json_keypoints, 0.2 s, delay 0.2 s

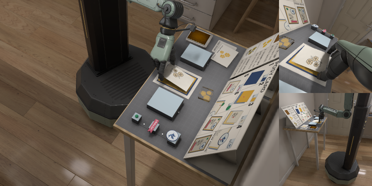R 487 -39 849, 20 5 -98, 40 -92 3, 52, tips 20 7 149, 20 104 150, 8 54 76, -13 52 68. Base. Camera 1178 -663 2079, -45 31 -84, 56 83 1
{"arm": {"points": [463.7, -44.7, 967.0, 472.7, -5.9, 848.2, 501.6, -71.9, 850.8], "thumb": [19.8, 7.3, 149.4], "index": [20.0, 103.6, 149.7], "middle": [7.8, 53.6, 75.8], "ring": [-13.4, 51.9, 67.9]}, "base": [0.0, 0.0, 0.000]}

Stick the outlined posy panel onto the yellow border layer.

{"arm": {"points": [463.1, -45.3, 960.2, 475.5, -12.8, 841.9, 498.6, -64.3, 843.6], "thumb": [20.8, 16.3, 148.4], "index": [20.0, 95.8, 149.7], "middle": [7.8, 53.3, 75.9], "ring": [-13.4, 51.9, 66.9]}}
